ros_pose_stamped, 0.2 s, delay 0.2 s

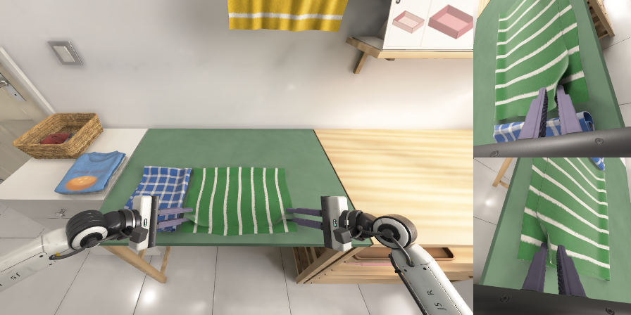R 421 -178 807, 47 58 -67, 82 -1 57, 16. L 421 162 807, 47 -57 -67, -82 0 -58, 16. Base. Head 0 45. Camera 151 0 1341, 71 0 -71, 0 -100 0
right_pose: {position: {x: 0.4207, y: -0.1780, z: 0.8067}, orientation: {x: -0.581, y: -0.705, z: -0.408, w: 0.001}}
right_gripper: {position: 0.0161}
left_pose: {position: {x: 0.4214, y: 0.1616, z: 0.8073}, orientation: {x: -0.578, y: 0.707, z: -0.406, w: 0.000}}
left_gripper: {position: 0.0162}
base: {forward: 0.0000, left: 0.0000, turn_left: 0.000}
head: {pan: 0.001, tilt: 0.784}

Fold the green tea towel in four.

right_pose: {position: {x: 0.4086, y: -0.1871, z: 0.8075}, orientation: {x: -0.581, y: -0.705, z: -0.407, w: 0.002}}
left_pose: {position: {x: 0.4094, y: 0.1698, z: 0.8081}, orientation: {x: -0.578, y: 0.707, z: -0.406, w: 0.000}}
base: {forward: -0.0001, left: 0.0000, turn_left: 0.000}
head: {pan: 0.001, tilt: 0.783}
